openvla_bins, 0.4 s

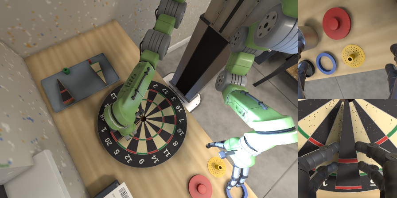R -105 135 655, -8 35 93, 57 78 -25, 20, tips 18 -17 146, 18 18 146, -18 24 147, -18 -23 147. L 280 248 540, -15 68 72, -22 -73 64, 126, tips 18 74 147, 18 -74 147, -18 -74 147, -18 74 147. Base. Camera 741, 7 -35 -93

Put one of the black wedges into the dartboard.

128 131 133 128 128 128 9 128 128 128 128 128 128 128 128 128 128 128 128 128 128 128 128 128 128 255 128 128 128 128 128 128 128 128 128 128 128 128 128 128 128
